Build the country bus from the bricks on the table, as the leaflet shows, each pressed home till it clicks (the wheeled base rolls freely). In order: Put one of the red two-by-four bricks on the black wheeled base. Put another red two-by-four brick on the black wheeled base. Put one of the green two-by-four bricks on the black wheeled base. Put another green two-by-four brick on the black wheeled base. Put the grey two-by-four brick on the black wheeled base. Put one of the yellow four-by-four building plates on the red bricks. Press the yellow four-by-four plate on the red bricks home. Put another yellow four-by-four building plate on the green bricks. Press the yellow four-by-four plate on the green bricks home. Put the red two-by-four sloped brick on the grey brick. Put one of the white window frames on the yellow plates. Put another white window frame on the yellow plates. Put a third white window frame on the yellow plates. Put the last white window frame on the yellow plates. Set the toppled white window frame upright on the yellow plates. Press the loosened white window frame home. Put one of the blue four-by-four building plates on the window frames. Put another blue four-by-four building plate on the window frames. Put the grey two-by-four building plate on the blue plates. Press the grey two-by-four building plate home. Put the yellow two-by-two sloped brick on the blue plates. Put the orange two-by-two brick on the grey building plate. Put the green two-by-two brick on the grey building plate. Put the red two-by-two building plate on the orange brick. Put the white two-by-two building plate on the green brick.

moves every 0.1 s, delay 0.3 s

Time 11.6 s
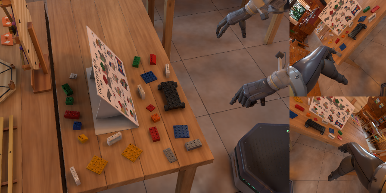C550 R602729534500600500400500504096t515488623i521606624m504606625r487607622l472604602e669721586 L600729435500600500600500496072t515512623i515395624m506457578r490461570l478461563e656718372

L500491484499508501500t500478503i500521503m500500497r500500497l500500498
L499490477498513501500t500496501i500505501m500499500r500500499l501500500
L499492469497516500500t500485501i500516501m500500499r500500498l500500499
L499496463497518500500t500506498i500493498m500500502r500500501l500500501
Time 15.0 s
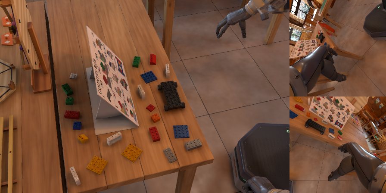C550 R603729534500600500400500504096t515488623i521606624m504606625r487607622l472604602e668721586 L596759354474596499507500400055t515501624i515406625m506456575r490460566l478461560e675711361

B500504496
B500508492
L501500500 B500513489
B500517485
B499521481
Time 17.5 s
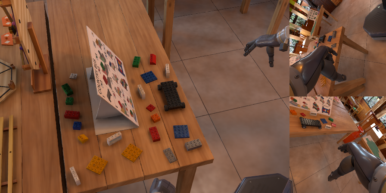C550 R625729493500600500422500563096t515488623i521606624m504606625r487607622l472604602e708721499 L513759353478596514446500416055t515501624i515406625m506456575r490460566l478461560e585711312

B502572434
B502572434
B502572434
B503572434
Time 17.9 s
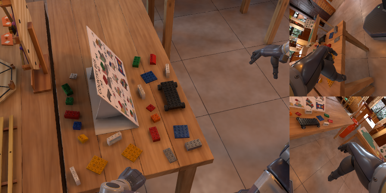C550 R627729478500600500436500577096t515488623i521606624m504606625r487607622l472604602e709721468 L489759363481596519430500428055t515501624i515406625m506456575r490460566l478461560e551711309

B502571435
B502570436
B502569436
B502568437
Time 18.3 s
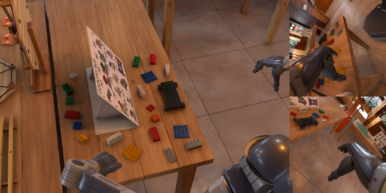C550 R625729463500600500453500588096t515488623i521606624m504606625r487607622l472604602e704721437 L467759378485596522417500444055t515501624i515406625m506456575r490460566l478461560e517711312

B502566439
B502565441
B501563443
B501561444
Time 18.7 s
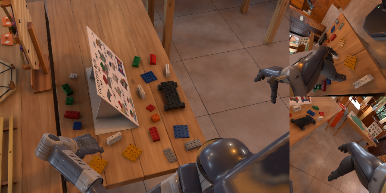C550 R620729448500600500473500596096t515488623i521606624m504606625r487607622l472604602e689721401 L447759399491596525407500463055t515501624i515406625m506456575r490460566l478461560e478711326

B501558446
B501556449
B501553452
B501550454
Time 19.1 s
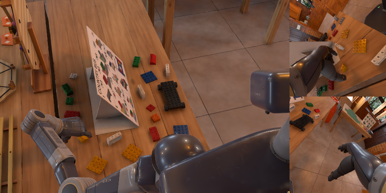C550 R614729438500600500488500599096t515488623i521606624m504606625r487607622l472604602e678721384 L436759416494596526403500477055t515501624i515406625m506456575r490460566l478461560e458711337

B500547457
B500544460
B500540463
B500537466
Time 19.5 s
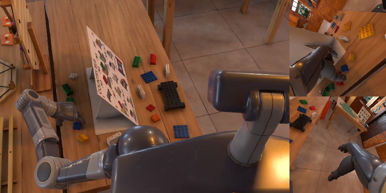C550 R608729430500600500502500600096t515488623i521606624m504606625r487607622l472604602e662721366 L428760433498596526400500492055t515501624i515406625m506456575r490460566l478461560e438711352

B500534469
B500530472
B500525476
B500521480
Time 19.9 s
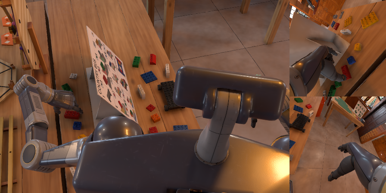C550 R601729423500600500514500599096t515488623i521606624m504606625r487607622l472604602e646721352 L423759448501596526400500504055t515501624i515406625m506456575r490460566l478461560e422711369

B500518484
B500514488
B500510492
B500505495
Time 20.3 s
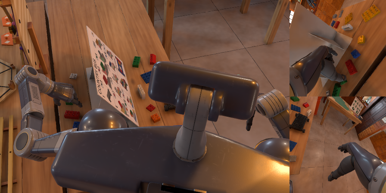C550 R598729420500600500520500598096t515488623i521606624m504606625r487607622l472604602e639721347 L422759456503596526400500510055t515501624i515406625m506456575r490460566l478461560e416711376

hold
hold
hold
hold
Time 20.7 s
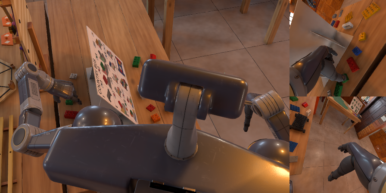C550 R596729420500600500522500597096t515488623i521606624m504606625r487607622l472604602e635721345 L421760459504596526401500512055t515501624i515406625m506456575r490460566l478461560e413711380

hold
L499507496
L498515494
L498523493
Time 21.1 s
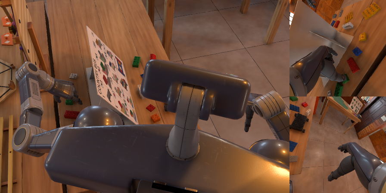C550 R597729419500600500522500597096t515488623i521606624m504606625r487607622l472604602e635721345 L422759459503596526401500512055t515501624i515406625m506456575r490460566l478461560e413711380

L498526494500499500500
L499523496
L500516498
L500507499
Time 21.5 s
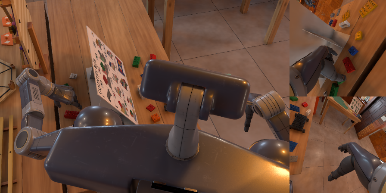C550 R597729419500600500522500597096t515488623i521606624m504606625r487607622l472604602e635721345 L421767457503596526401500512055t515501624i515406625m506456575r490460566l478461560e414713379

hold
hold
hold
hold
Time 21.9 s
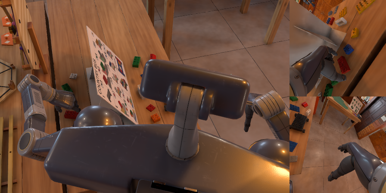C550 R597729419500600500522500597096t515488623i521606624m504606625r487607622l472604602e635721345 L420773457503596526401500511055t515501624i515406625m506456575r490460566l478461560e416716379

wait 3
Rm500499500
Ri498500500m500485500r500492501l500499501
Ri496500500m500453485r500462496l502480507
Ri495500500m501445465r502438471l505448498
Rm502460454r502448450l507438471
Ri498500500m502484465r503475452l505460452
hold
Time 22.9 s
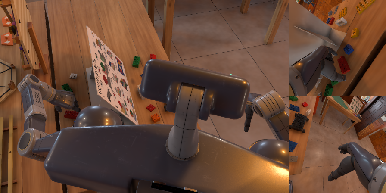C550 R597729419500600500522500597085t515488623i518605624m504571618r487579621l473591608e635721345 L420773457503597526401500511055t515501624i515406625m506456575r490460566l478461560e416716379

Rl500501483
Rl500501497
R496502499500499500500t500508501i500492501r500501499l500501498 L501502499t500491500i500509500
R488505501500498500500t500506502i500494502 L501507500t500488500i500512500
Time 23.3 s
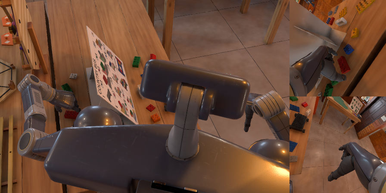C550 R597729419500600500522500597072t515488623i516605624m506544576r490540569l478538565e635721345 L420773457503597526401500511055t515501624i515406625m506456575r490460566l478461560e416716379

R477510503500496500500t500517503i500484503m500500498r500500498l501500497 L501511500t500488500i500512500
R467515504500494500500t500505500i500495500m500499500r499500500l501500500 L501510500t500490500i500505500
R459518505500493500500t500501499r499500500e489506519 L501507500t500501500i500501500
R455520506500492500500m500500501r500500501e487506522 Lt500493500i500508500m500500499r500500499l501500499
